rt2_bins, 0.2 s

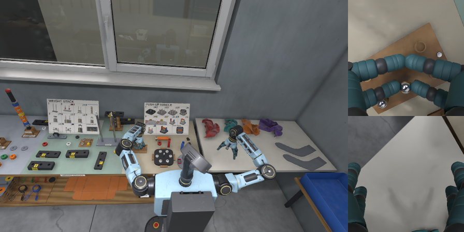R 378 -382 207, -1 0 -100, 65 76 -1, 112, tips 19 -66 131, 19 66 131, -19 66 131, -19 -66 131. L 556 306 19, -21 12 -97, 50 87 0, 0, tips 19 6 109, 19 -8 108, -19 -14 109, -19 14 109. Base. Camera -457 186 1236, 76 -12 -64, -7 -99 10

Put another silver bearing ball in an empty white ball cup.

0 128 128 128 128 128 128 0 128 128 128 128 128 128 128 128 128 128 128 128 128 128 129 128 128 128 255 128 128 128 128 128 128 128 128 128 128 128 128 128 128 128
